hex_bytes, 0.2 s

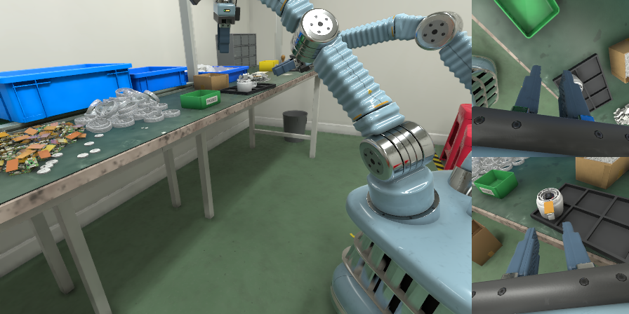R 152 106 1030, -92 38 -9, -10 0 100, 34. L -41 12 889, -10 98 20, -20 -21 96, 27. Camera 931, -2 40 91, 100 5 0

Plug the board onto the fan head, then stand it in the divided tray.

done
